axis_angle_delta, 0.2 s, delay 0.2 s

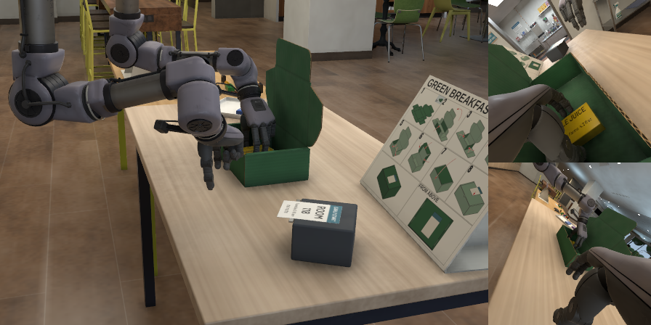R 325 -133 904, 2 17 -98, 8 98 18, 62, tips 15 8 125, 24 85 126, 5 85 126, -11 40 66, -27 37 59. L 338 233 829, 0 0 -100, -57 82 0, 63, tips 15 -8 124, 24 -85 125, 5 -86 126, -11 -40 65, -27 -38 59. Base. Camera 581 -1209 1345, -17 92 -35, 98 19 1

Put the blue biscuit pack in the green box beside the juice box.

right position: 0.0 0.0 0.0; gripper: 6.2; thumb: 0.1 0.0 0.0; index: 0.0 0.0 0.0; middle: 0.0 0.0 0.0; ring: 0.0 0.0 0.0; little: 0.0 0.0 0.0
left position: -1.1 0.2 6.9; rotation: 0.06 -0.03 -1.00 1.5; gripper: 6.4; thumb: 0.0 0.1 0.0; index: 0.0 -0.1 0.0; middle: 0.0 -0.1 0.0; ring: 0.0 0.0 0.1; little: 0.0 0.0 0.0
base: 0.0 0.0 0.0
